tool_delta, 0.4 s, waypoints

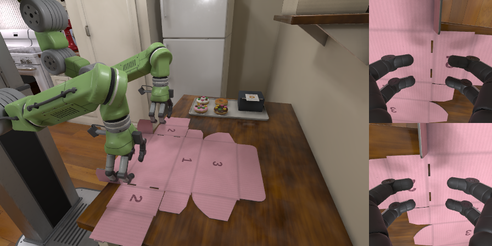R -162 372 401, 1 100 9, 21 -9 97, 45, tips 18 -31 130, 18 31 130, -18 31 130, -18 -32 131. L -101 372 680, -3 100 -9, 22 9 97, 46, tips 18 31 131, 18 -31 130, -18 -31 130, -18 31 131. Base. Camera 444, -1 49 87, 100 3 0

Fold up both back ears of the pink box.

R420457524500499500501t500499500i500500500m500500500r500500500 L420542525500499500501t500499500i500501500m500500500r500500500 B500500500
